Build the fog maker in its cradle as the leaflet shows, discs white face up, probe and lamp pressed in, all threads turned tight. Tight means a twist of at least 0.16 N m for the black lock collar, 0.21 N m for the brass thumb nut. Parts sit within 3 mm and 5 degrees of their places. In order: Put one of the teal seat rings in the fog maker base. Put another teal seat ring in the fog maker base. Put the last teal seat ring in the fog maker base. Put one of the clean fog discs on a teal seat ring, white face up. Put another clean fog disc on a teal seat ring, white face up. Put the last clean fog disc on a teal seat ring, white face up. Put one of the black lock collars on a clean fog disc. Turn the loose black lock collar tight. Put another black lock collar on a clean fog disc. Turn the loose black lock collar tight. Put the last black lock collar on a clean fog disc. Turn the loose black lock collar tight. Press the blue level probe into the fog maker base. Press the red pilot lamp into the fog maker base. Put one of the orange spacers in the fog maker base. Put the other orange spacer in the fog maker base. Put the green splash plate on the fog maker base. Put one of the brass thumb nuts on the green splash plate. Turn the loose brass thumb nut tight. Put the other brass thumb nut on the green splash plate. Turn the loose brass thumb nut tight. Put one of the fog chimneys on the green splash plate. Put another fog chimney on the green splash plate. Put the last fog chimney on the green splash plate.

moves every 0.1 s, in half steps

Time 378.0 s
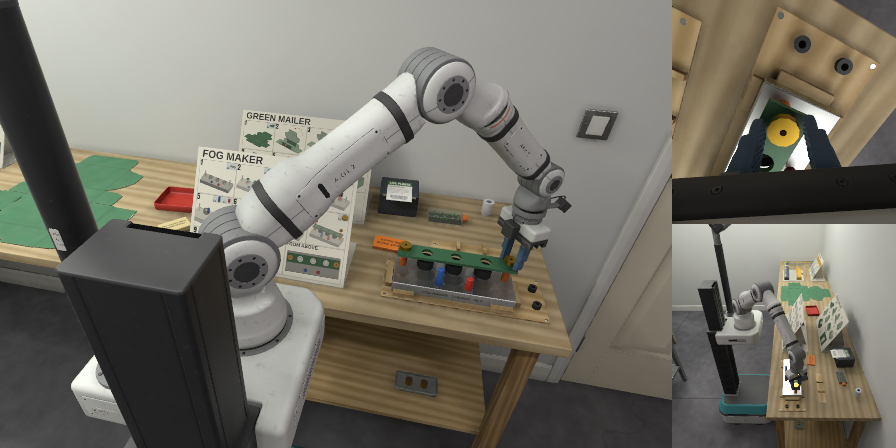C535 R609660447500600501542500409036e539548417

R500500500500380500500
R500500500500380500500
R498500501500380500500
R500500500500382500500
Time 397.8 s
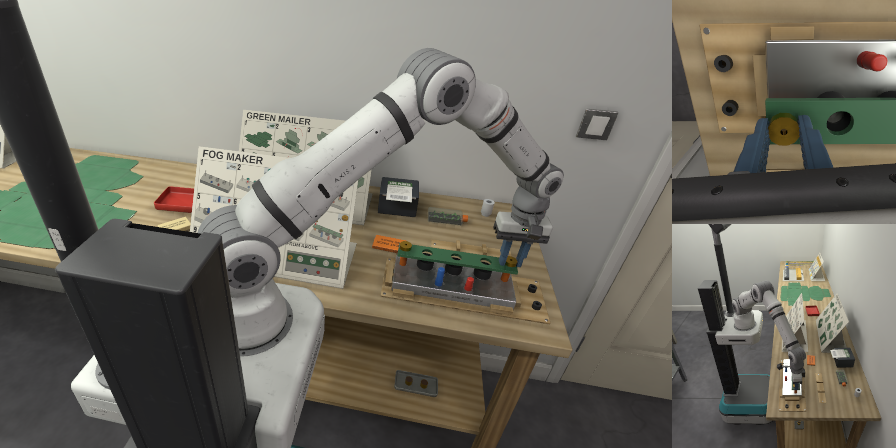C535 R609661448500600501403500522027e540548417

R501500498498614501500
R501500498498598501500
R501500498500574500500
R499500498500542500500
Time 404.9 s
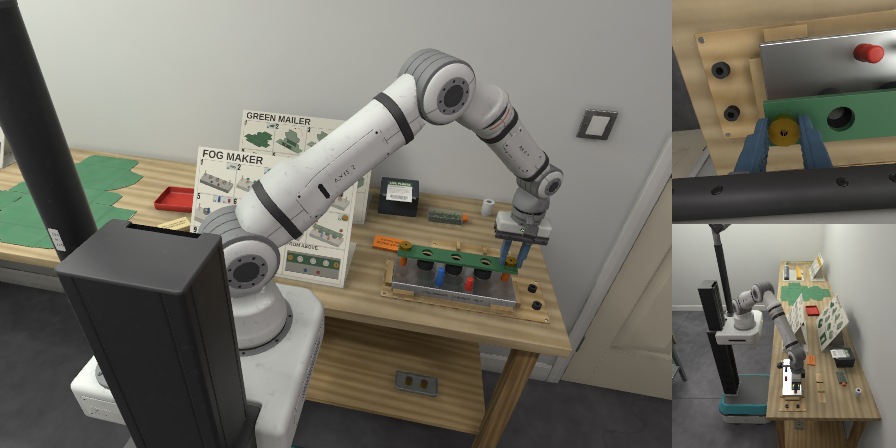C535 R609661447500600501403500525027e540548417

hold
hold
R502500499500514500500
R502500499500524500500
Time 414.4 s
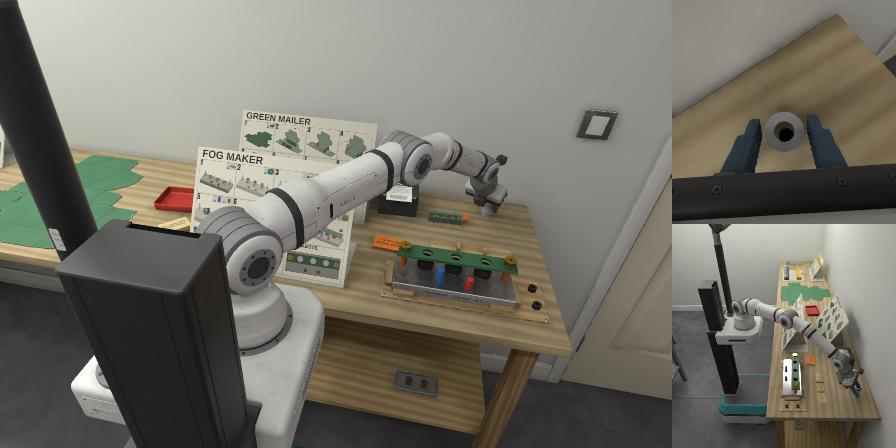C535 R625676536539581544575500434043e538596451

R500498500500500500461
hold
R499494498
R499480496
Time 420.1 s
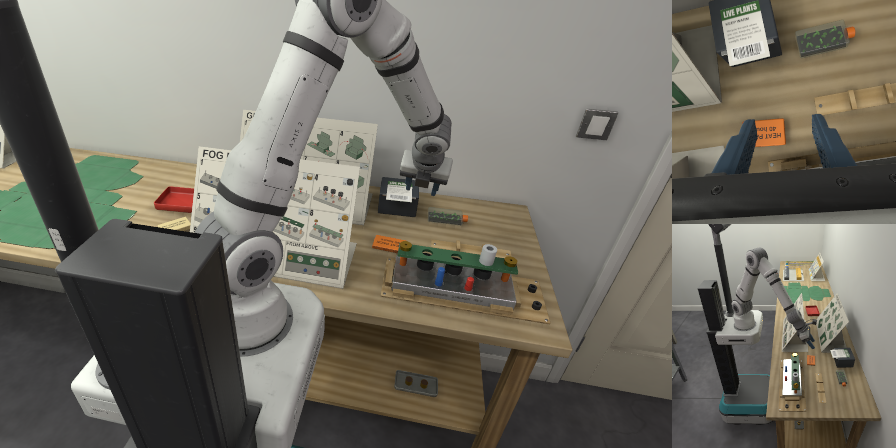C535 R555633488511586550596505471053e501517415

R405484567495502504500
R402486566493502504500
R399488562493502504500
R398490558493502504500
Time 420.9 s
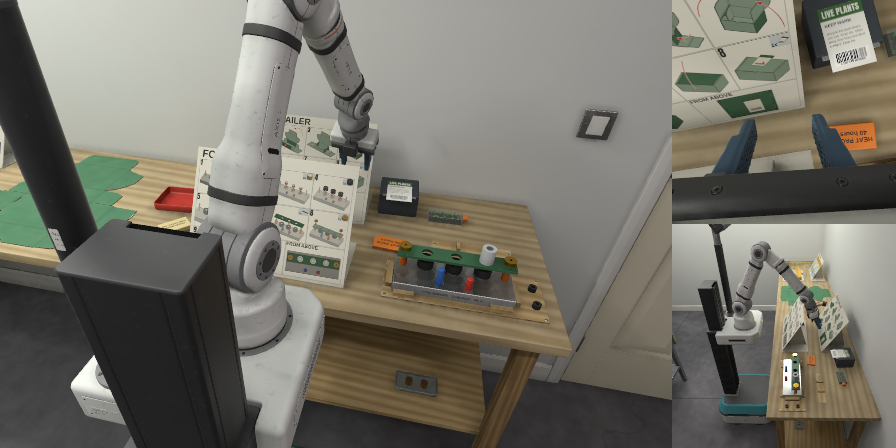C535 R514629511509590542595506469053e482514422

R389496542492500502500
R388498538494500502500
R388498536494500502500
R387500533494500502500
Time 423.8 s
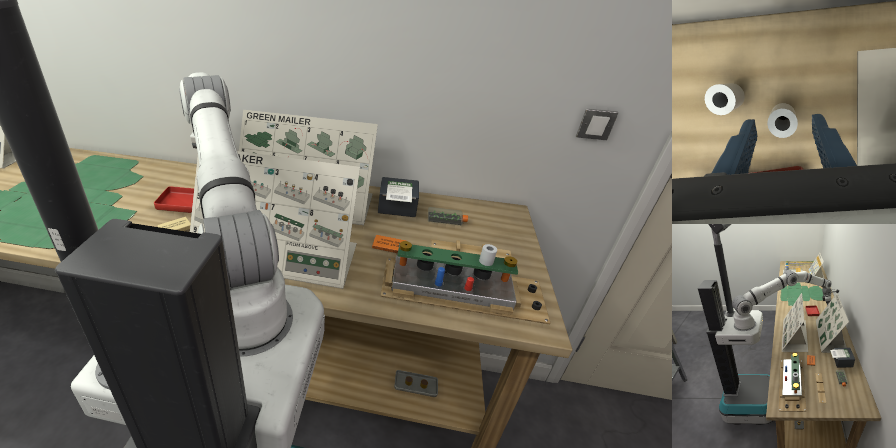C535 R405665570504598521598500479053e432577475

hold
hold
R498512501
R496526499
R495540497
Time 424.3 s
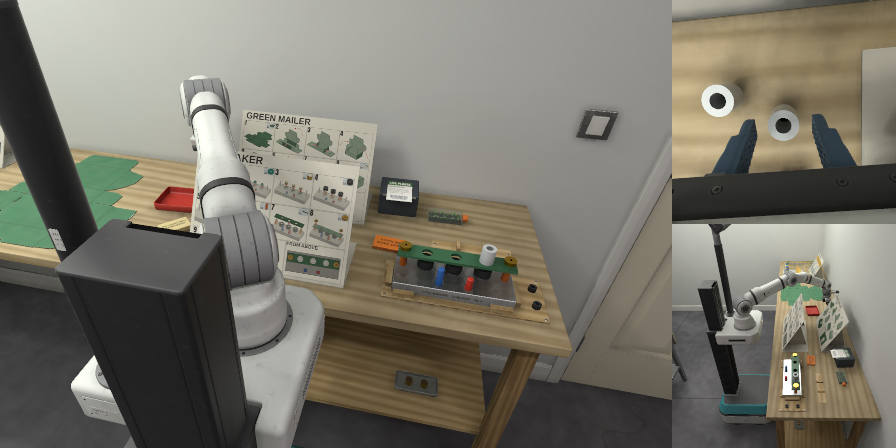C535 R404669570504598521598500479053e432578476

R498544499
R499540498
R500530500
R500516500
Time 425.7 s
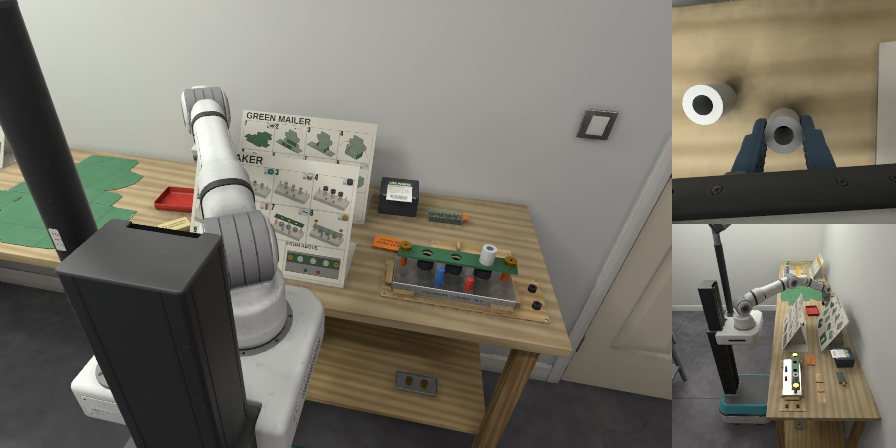C535 R404676570504598521598500479031e431583477

R500496500
R499484498
R501466496
R506438486
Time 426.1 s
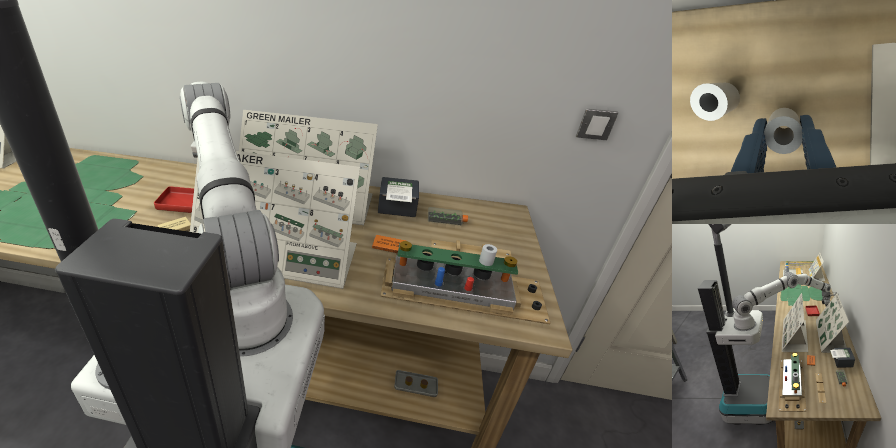C535 R404672569504598521598500479030e431581476

R511416472
R520402453500502500500
R528406438498502501500
R540416428498504501500
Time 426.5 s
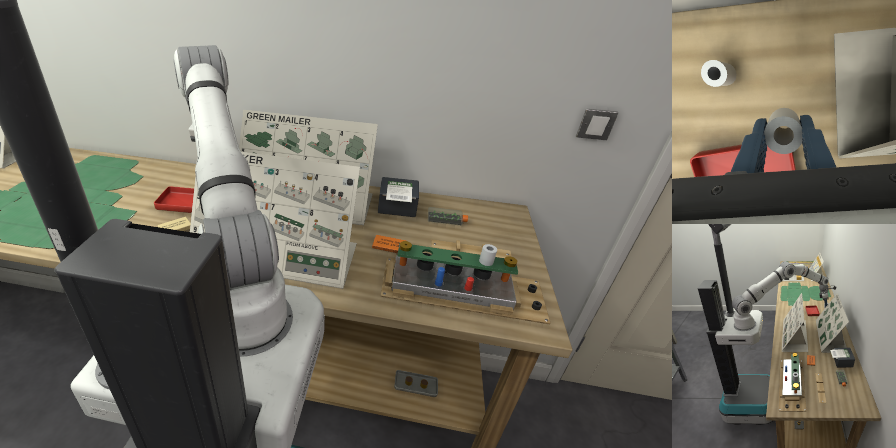C535 R409654560504598521598501478030e434560469

R548426422
R560434418498502501500
R567442420499502502500
R578452425
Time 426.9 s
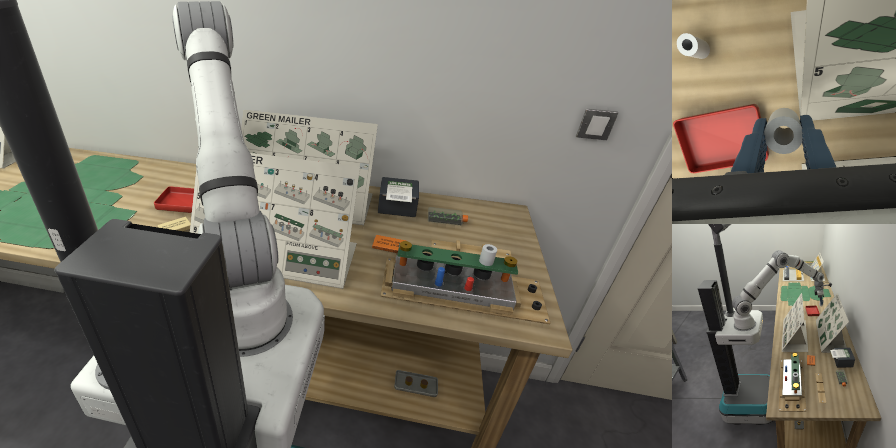C535 R421641544503598521597502477030e442539457

R588460431498502501500
R596466437
R600472442498502501500
R603478447
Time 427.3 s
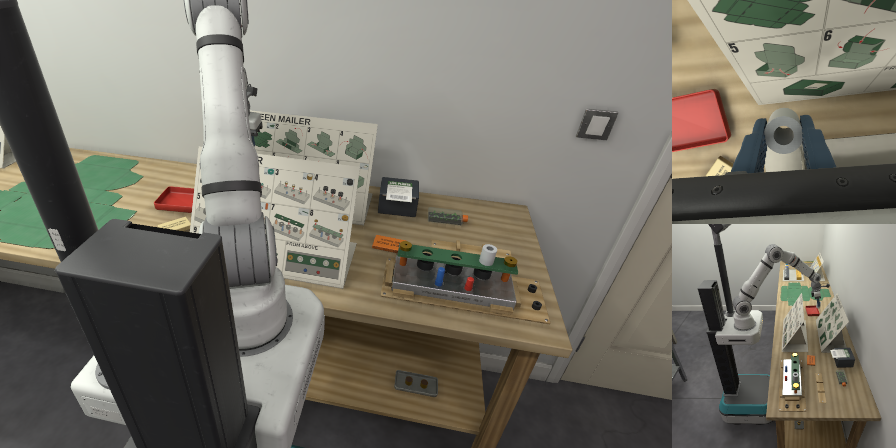C535 R440635532503598520597503476030e452526445

R607482453
R608486456
R611488458
R611490458
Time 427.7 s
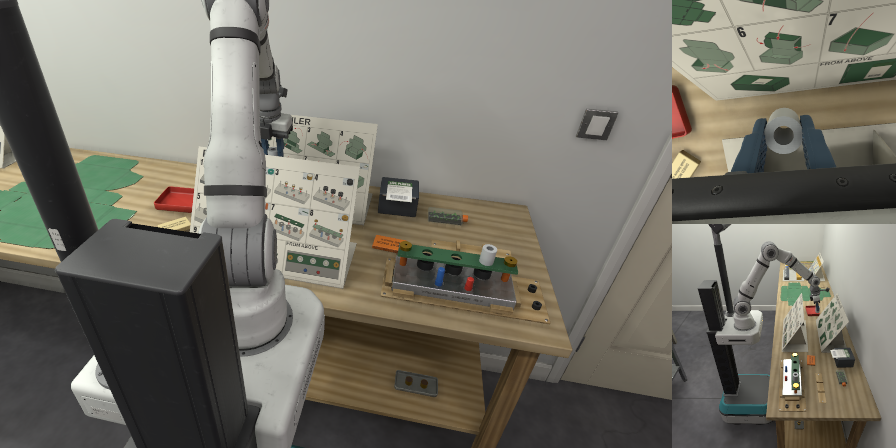C535 R462632523503598520597502476030e462520437

R611488460
R609488460
R611490458
R611490458
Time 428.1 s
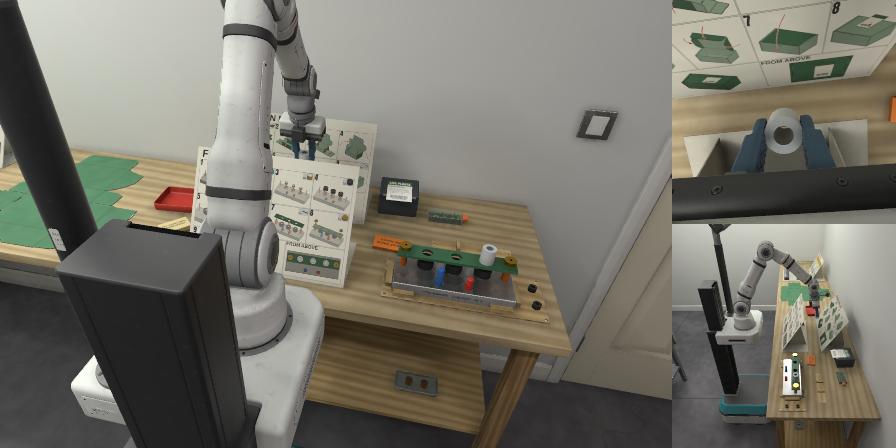C535 R484630515503598520597502476030e470517431

R610490456
R608488454
R607490451
R606492449
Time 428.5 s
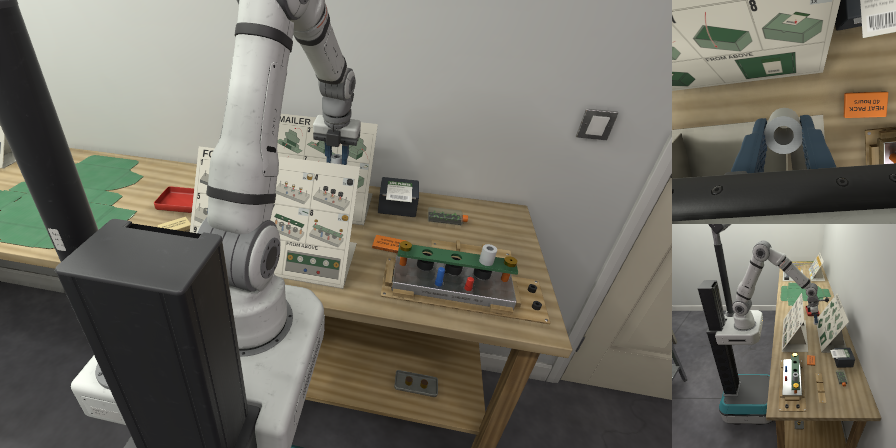C535 R504628507503598520597502476030e478515425

R605494447
R602498443
R599502438
R597508433
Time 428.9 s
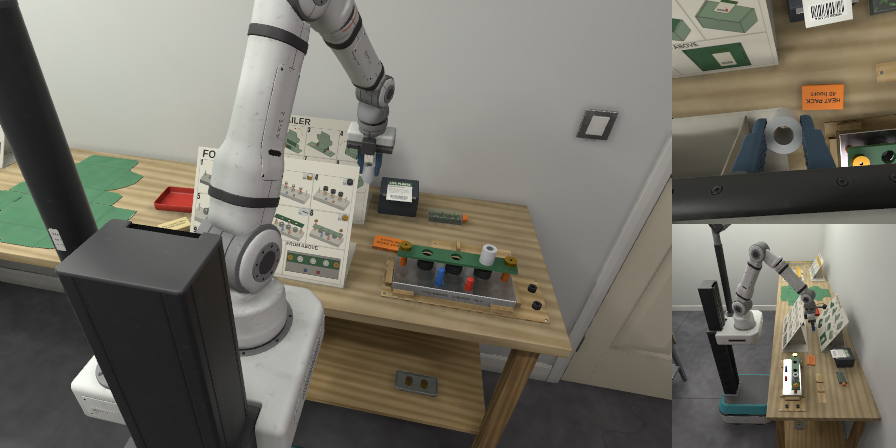C535 R527628494503598520597502476030e485514420

R594512429
R589522426
R584530424499498498500
R577538422
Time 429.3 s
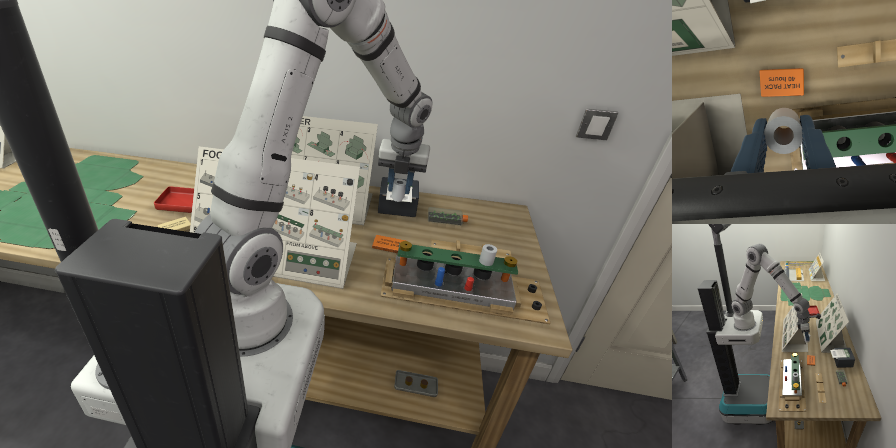C535 R545633479503598520597502477030e493515416

R572544419499498498500
R567554420499496498500
R559560423499496498500
R546564435499498498500
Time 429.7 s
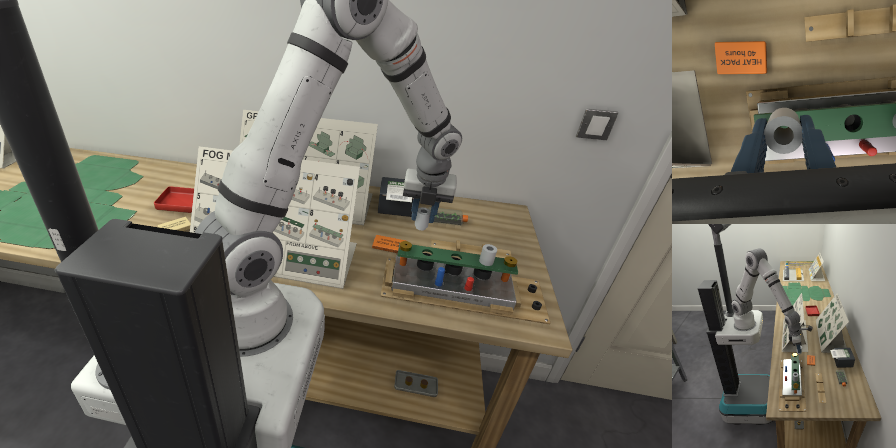C535 R558644463504598521598501479030e503518414

R534562451501498498500
R519550472
R509536487
R501516496
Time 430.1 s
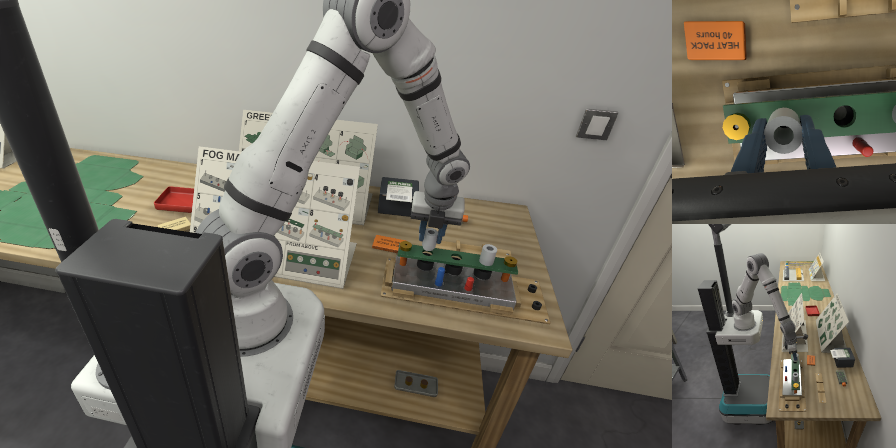C535 R561653458504598521598500479030e511522414

R499506498
hold
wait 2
R500506500
R501512498499500498500
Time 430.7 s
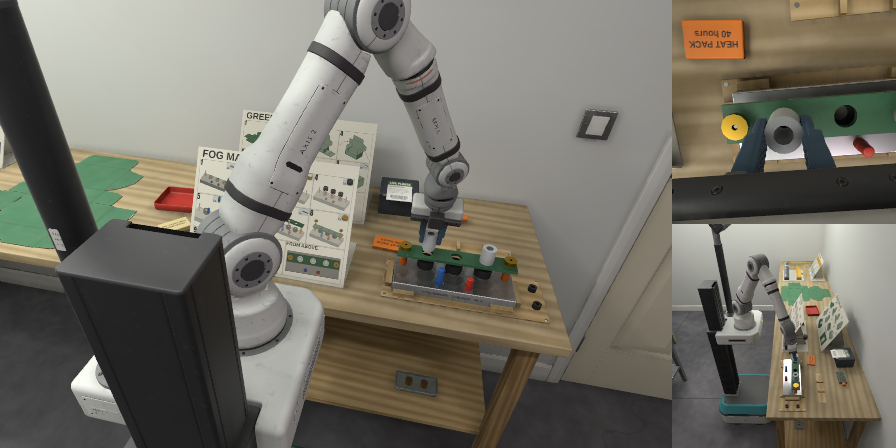C535 R561654458504598521598500479030e511523415

R501516498
R499514498
R499510498
hold
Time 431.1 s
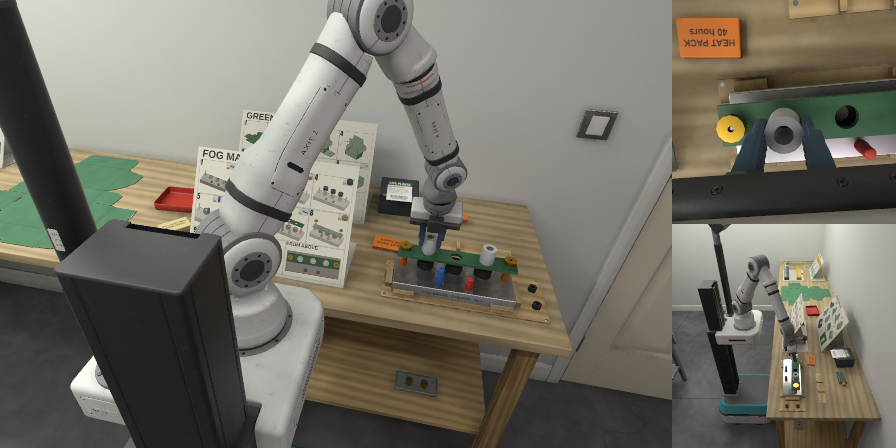C535 R562655458506597522598499479030e512523415

hold
R498502499
R498498499
hold
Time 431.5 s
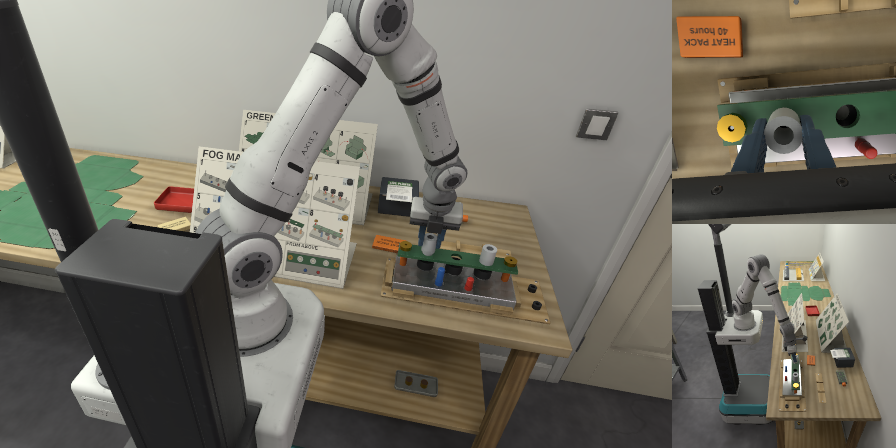C535 R561656457505598521598499479030e512523415

hold
R500500500
R500504500
R500506500
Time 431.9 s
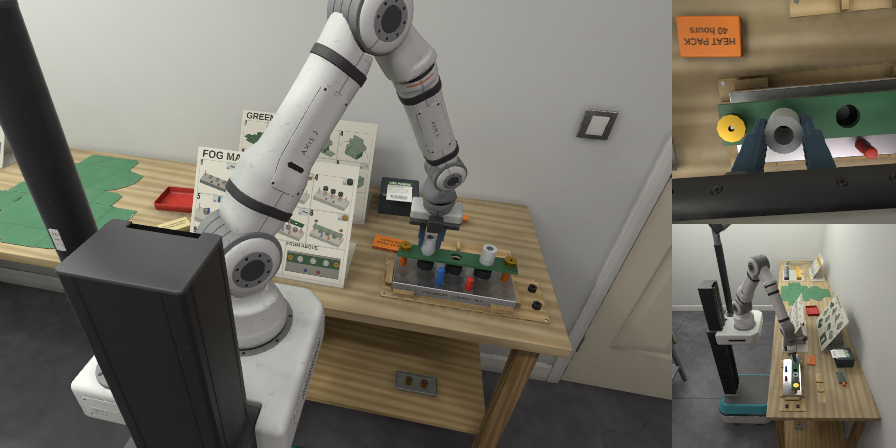C535 R561656457505598521598499479030e512523415

R500508500
hold
hold
hold
R499502498
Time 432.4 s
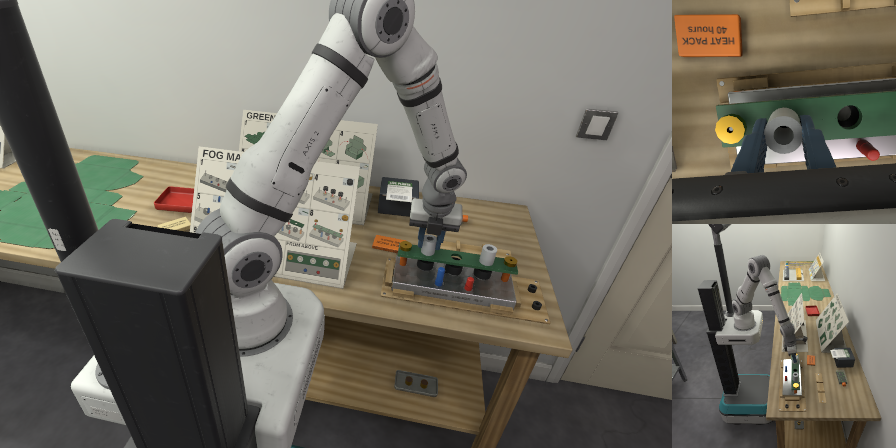C535 R561657457505598521598499479030e513524416

R499504498500500500512
R500504500
hold
R500500500
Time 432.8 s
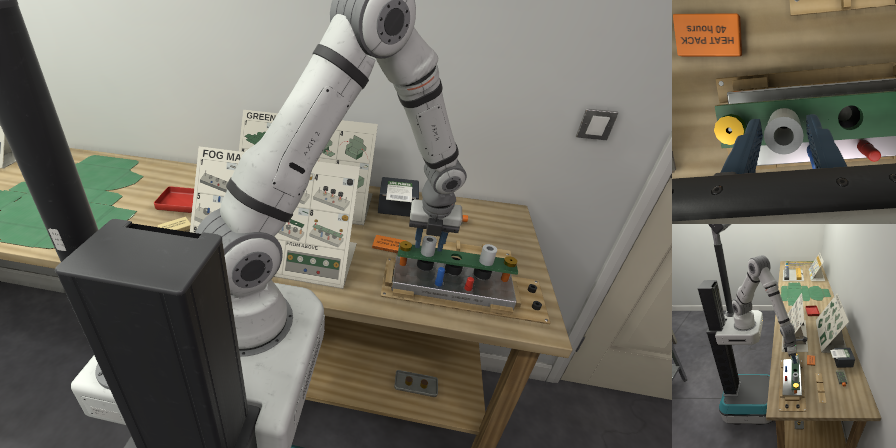C535 R561657457505598521598499479042e513524416

R500498500
R500484500
R500468500
R497446505
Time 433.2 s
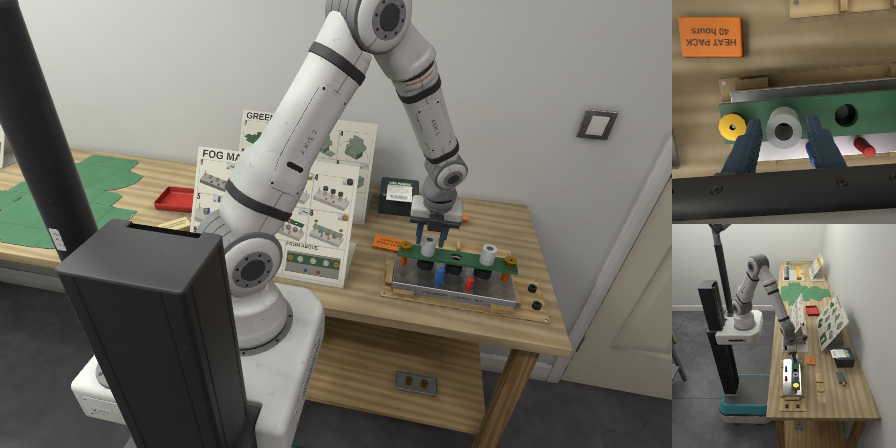C535 R561653457505598521598499479042e512523415

R490434515500500500511
R474428541501498502500
R458430564
R445438583501498502500
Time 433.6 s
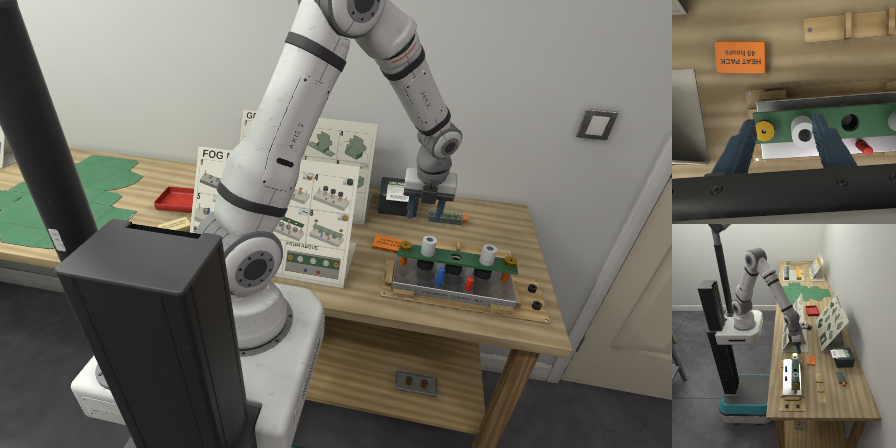C535 R555639467504598521598500480053e502517413

R438446589502498501500
R432456588503496503500
R427462587503496503500
R420468585503494503500
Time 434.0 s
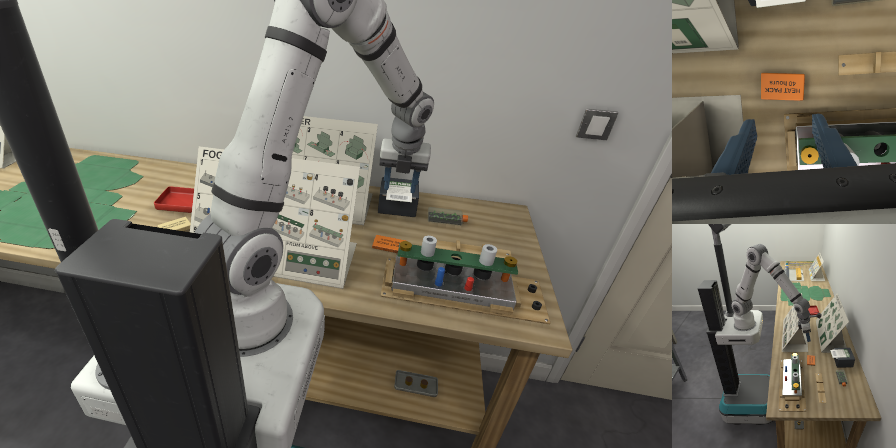C535 R541630484503597523598501483053e493515416

R416474583502492501500
R410480578504490501500
R405484575505490503500
R401490568505490503500
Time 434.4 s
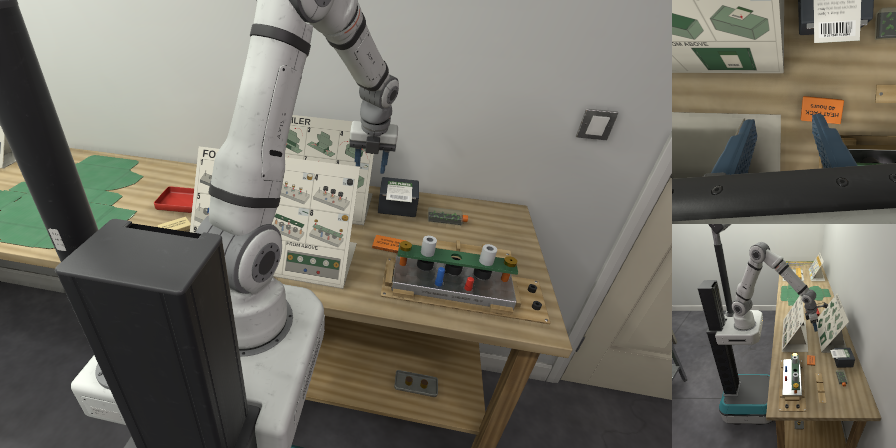C535 R523626500500597525599503489053e486514420

R398494565504490501500
R394498560504488501500
R391502556504486501500
R390504552504486501500
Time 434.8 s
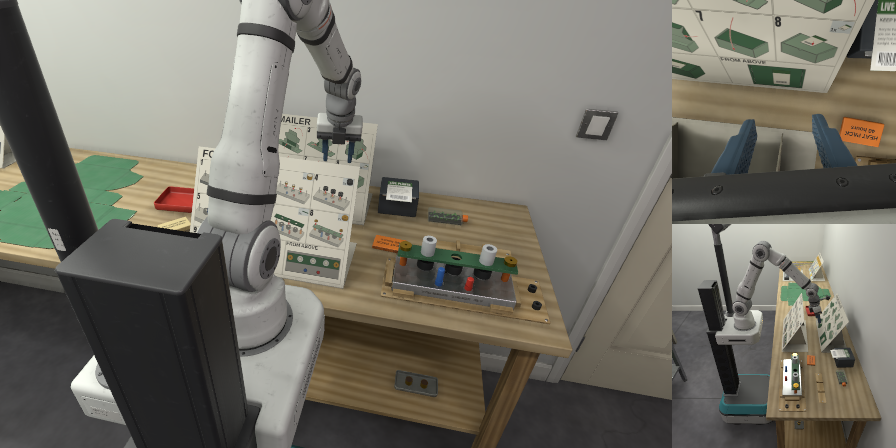C535 R501626512498596527600503497053e479515425

R390506550504488501500
R389506547505488503500
R388508545504488501500
R387508543504490501500
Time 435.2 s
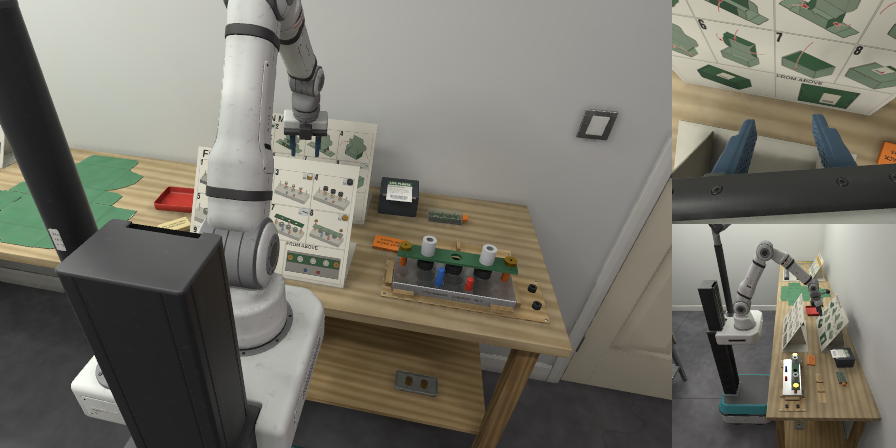C535 R479628521496596529600503506053e472516429

R386508543506490500500
R387508543507490502500
R387508543504490501500
R388508545504490501500
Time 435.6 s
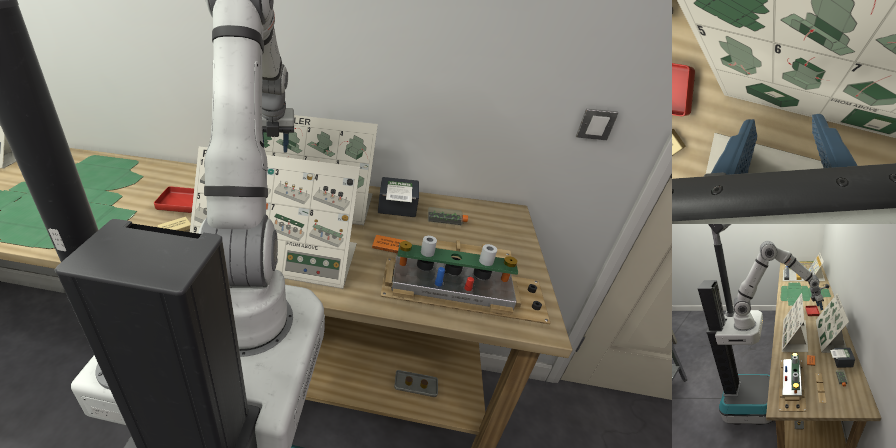C535 R456629530494595532599503512053e464519435

R388510545504490501500
R391512548505492503500
R392514552505492503500
R393520556506492500500
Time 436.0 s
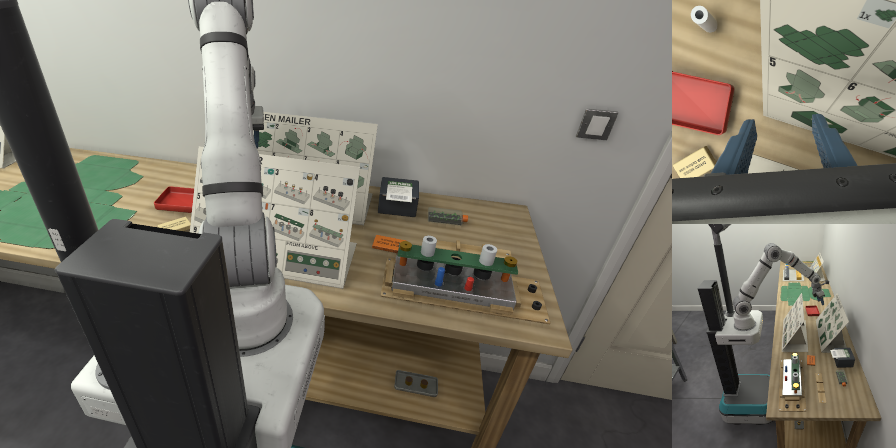C535 R436632538491594534598503517053e454524443

R396522559506492500500
R402526564506492500500
R408532570504492501500
R413538575504492501500
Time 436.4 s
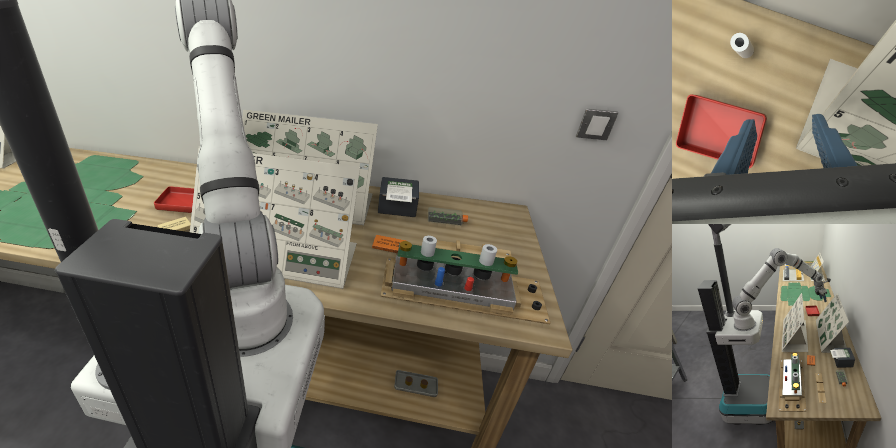C535 R414638553489592537597502524053e445535453

R418544578504492501500
R427548579506494500500
R432554582506494500500
R438562582506494498500
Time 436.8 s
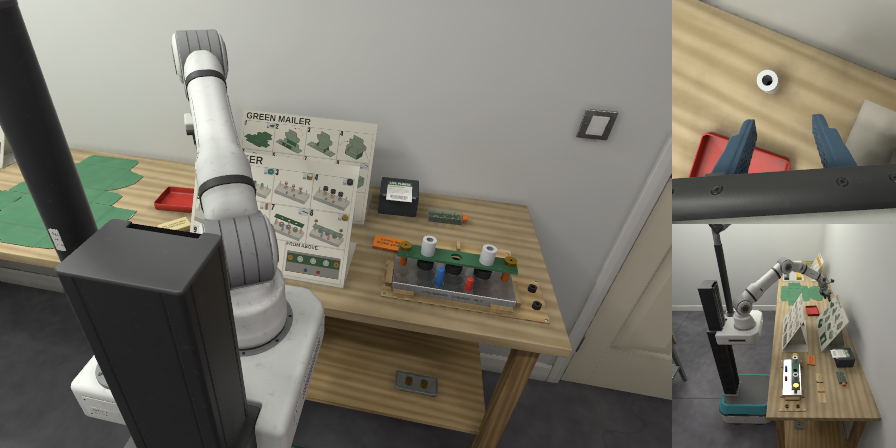C535 R399648569488591539596501528053e436552465

R444568581504494499500
R459572566504496501500
R471570550504496501500
R485554529
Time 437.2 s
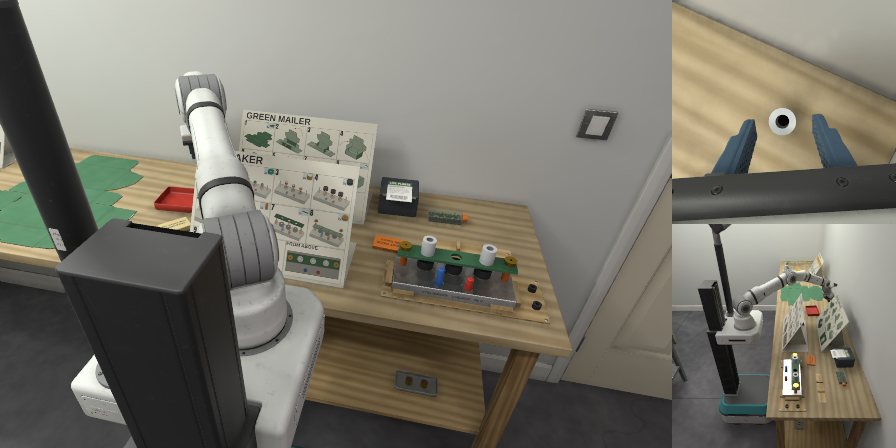C535 R390662581487591540595500531053e430576475

R494536514
R499516504
hold
hold
R500510500
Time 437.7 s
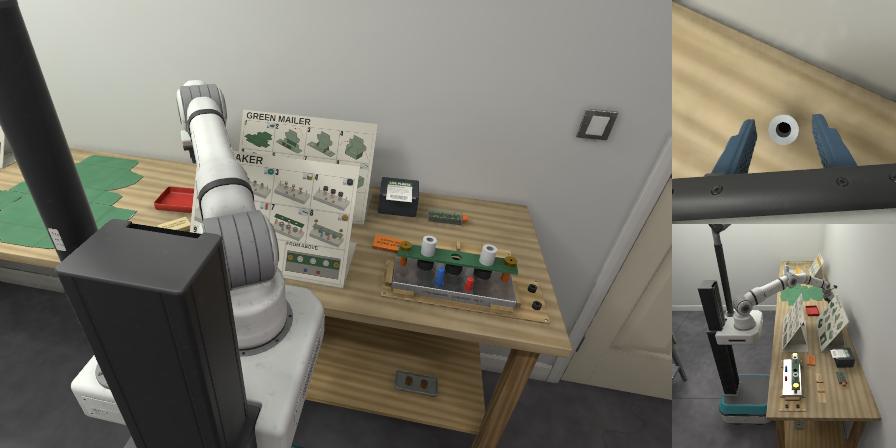C535 R390665582487590541595500531053e430581476

R500524500
R498542499
R497548497
R497540497
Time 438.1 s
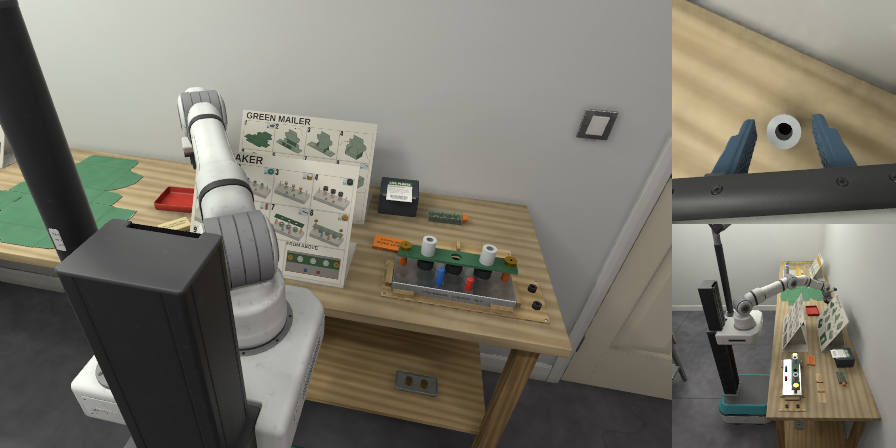C535 R390672582487590541595500531053e429586477

R499528498
R500512500
hold
R500500500
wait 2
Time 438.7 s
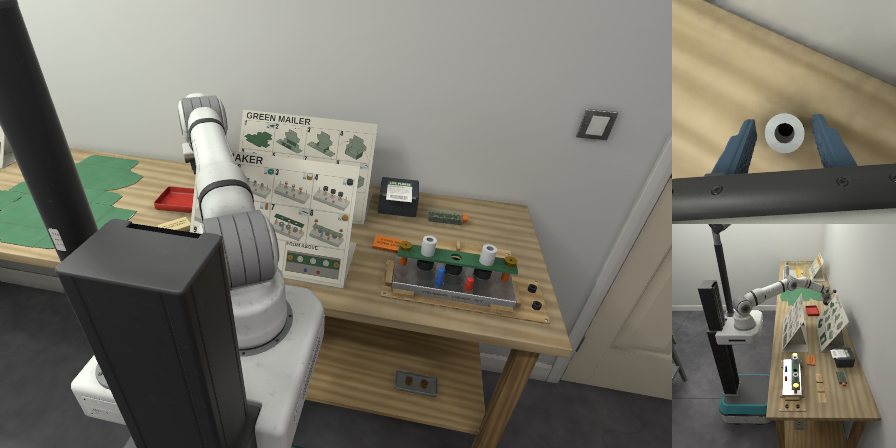C535 R389676581487590541595500531053e429588477

R500500500500500500460
R500500500500500500460
R500500500500500500460
R500498500500500500460
R500498500500500500460
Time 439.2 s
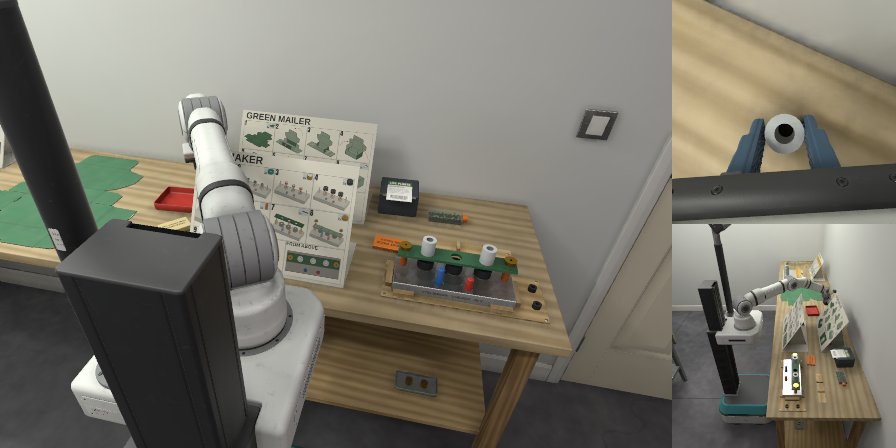C535 R389676582487590541595500531031e429589477

hold
hold
hold
R501490498
R501476498
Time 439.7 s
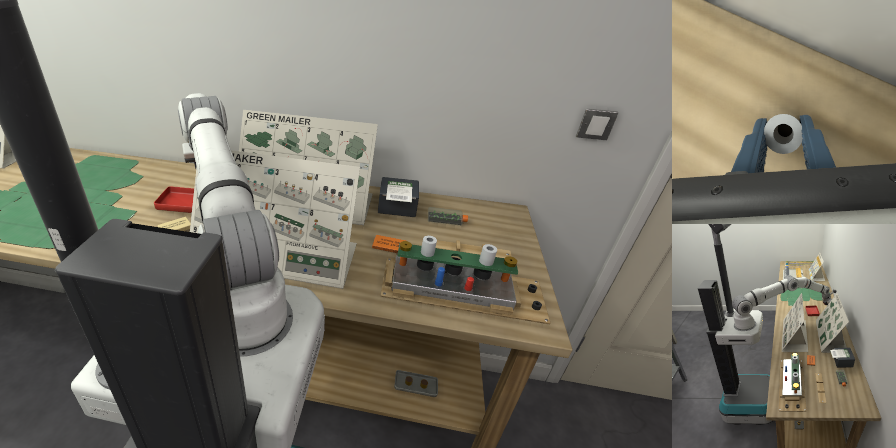C535 R389676582487590541595500531030e429588477

R507452490
R516426477
R530408460498502501500
R543404446498504501500
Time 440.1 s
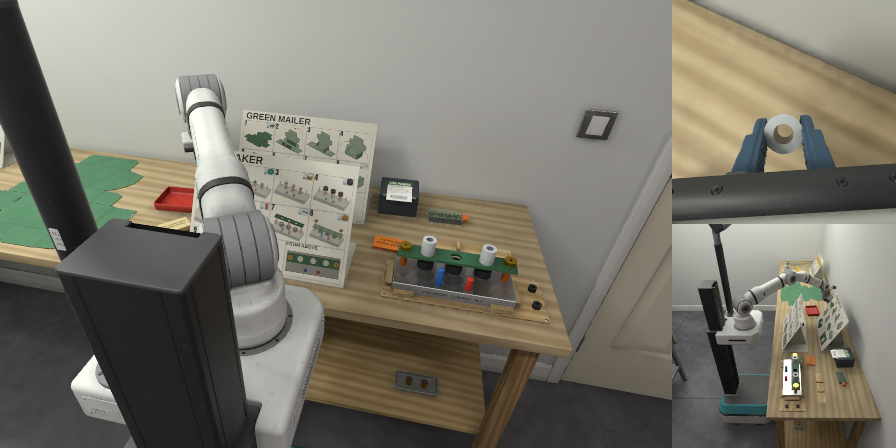C535 R393663577487590541595500531030e431573474

R554414435498506501500
R561422428498506499500
R568428426496506499500
R573434427496506499500
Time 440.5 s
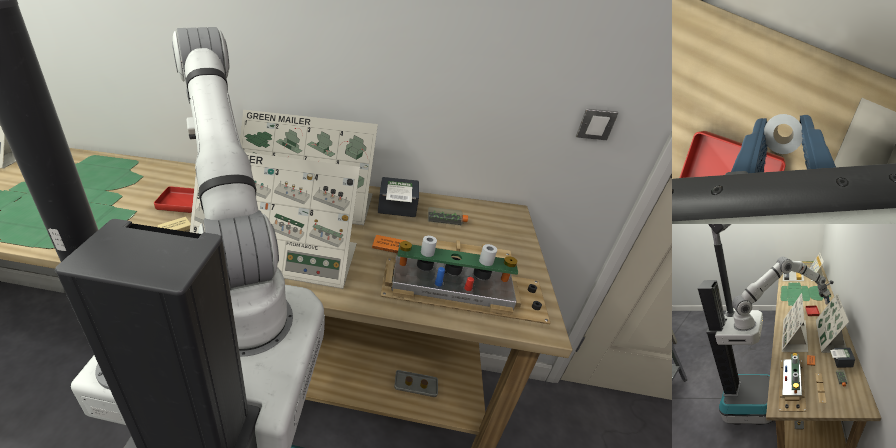C535 R402648566488590541596500527030e438549463

R577440426496506501500
R581446427498508501500
R588452429498508501500
R593458434498508499500
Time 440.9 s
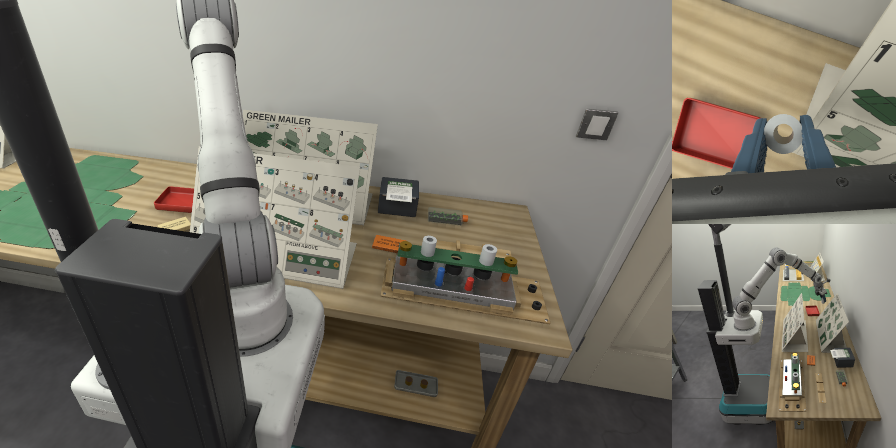C535 R420636549489591540597501522030e447532450

R599462438498510499500
R602468442498510501500
R607474444498510501500
R610478448498510501500
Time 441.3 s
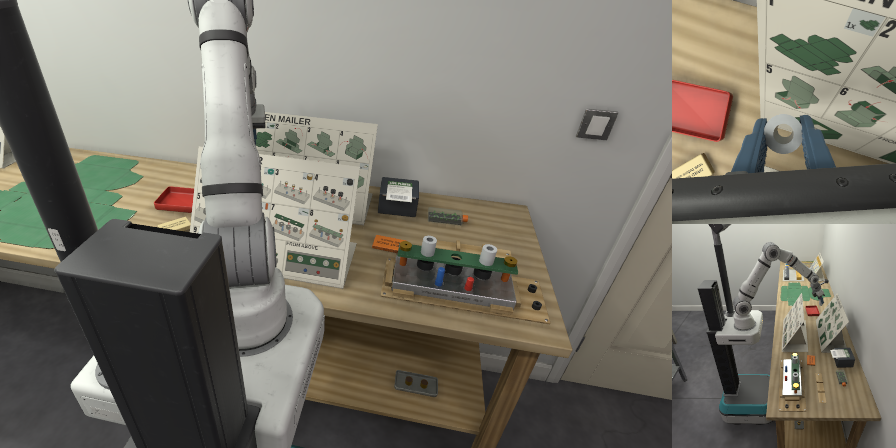C535 R441629537492591540599502516030e456522439

R610482450498512499500
R611484451498512499500
R611486453498512501500
R613490453498512501500
